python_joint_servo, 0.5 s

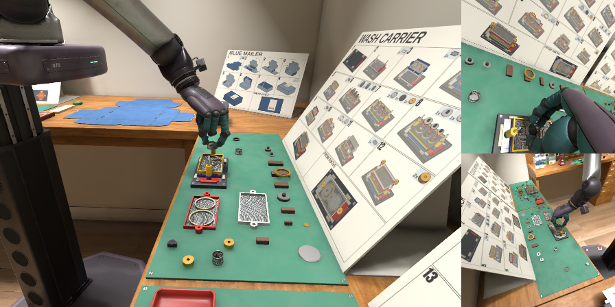R joints 44 75 59 120 45 -62 -70, 507 31 959, 0 0 -100, 97 -25 0, 18, tips 15 28 125, 24 60 126, 6 61 125, -10 42 57, -22 41 52. Torso joints 856. Base. Camera 690 -547 1186, -21 89 -39, 97 24 3
arm.servo_j([0.761, 1.314, 1.037, 2.091, 0.792, -1.083, -1.227])
arm.gripper.move(0.018)
arm.move_thumb(0.015, 0.028, 0.125)
arm.move_index(0.024, 0.060, 0.126)
arm.move_middle(0.006, 0.061, 0.125)
arm.move_ring(-0.010, 0.042, 0.057)
arm.move_little(-0.022, 0.041, 0.052)
torso.move(0.856)
base.move(0.000, 0.000, 0.000)

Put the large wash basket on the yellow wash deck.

arm.servo_j([0.746, 1.375, 0.992, 2.065, 0.717, -1.088, -1.200])
arm.gripper.move(0.003)
arm.move_thumb(0.016, 0.037, 0.123)
arm.move_index(0.023, 0.054, 0.124)
arm.move_middle(0.006, 0.059, 0.123)
arm.move_ring(-0.010, 0.043, 0.058)
arm.move_little(-0.021, 0.041, 0.053)
